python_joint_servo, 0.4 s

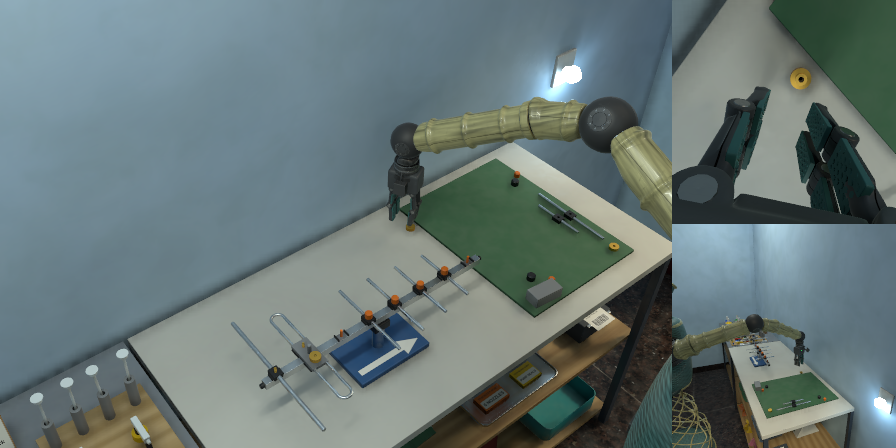R joints 113 23 32 62 -43 -64 89, 962 -307 880, -1 0 -100, -95 -30 0, 38. Torso joints 596. Base. Camera 51 966 2231, 50 -55 -67, -74 -67 0
arm.servo_j([1.968, 0.395, 0.557, 1.074, -0.755, -1.109, 1.545])
arm.gripper.move(0.038)
torso.move(0.596)
base.move(0.000, 0.000, 0.000)

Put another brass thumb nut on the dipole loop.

arm.servo_j([1.966, 0.379, 0.494, 1.058, -0.695, -1.078, 1.889])
arm.gripper.move(0.037)
